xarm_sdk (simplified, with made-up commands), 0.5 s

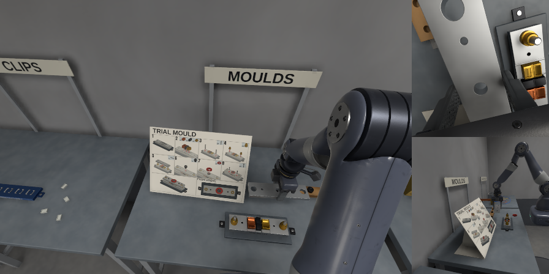R 470 -2 136, 1 0 -100, -98 -17 -1, 58. Base. Camera 22 173 796, 70 17 -69, 24 -97 0
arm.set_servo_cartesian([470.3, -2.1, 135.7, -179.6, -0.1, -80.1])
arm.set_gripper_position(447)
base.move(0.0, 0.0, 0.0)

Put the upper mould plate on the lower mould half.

arm.set_servo_cartesian([375.4, 46.4, 119.6, -179.9, 0.2, -81.8])
arm.set_gripper_position(370)
base.move(0.2, 0.0, 0.0)
